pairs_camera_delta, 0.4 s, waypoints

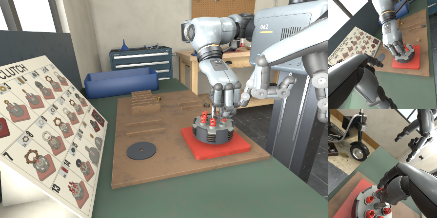R 156 7 479, 6 93 37, 20 36 -91, 3, tips 17 38 124, 25 58 124, 6 57 124, -14 43 56. L 188 -3 303, 5 93 37, 82 18 -55, 69, tips 17 11 122, 29 -105 124, 6 -44 77, -13 -40 66. Base. Camera 310, -6 -92 -38

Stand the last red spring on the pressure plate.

R: position x=+0 y=+2 z=+1 grip=-3 thumb thumb_x=+1 thumb_y=+12 thumb_z=-4 index index_x=+0 index_y=-6 index_z=-2 middle middle_x=+0 middle_y=-6 middle_z=-2 ring ring_x=+0 ring_y=+0 ring_z=+0 | L: position x=+0 y=+1 z=+0 grip=-20 thumb thumb_x=+0 thumb_y=-15 thumb_z=+0 index index_x=-1 index_y=+15 index_z=+1 middle middle_x=+0 middle_y=+0 middle_z=-2 ring ring_x=+0 ring_y=+0 ring_z=+0 | base forward=+0 left=+0 turn_left=+0.0
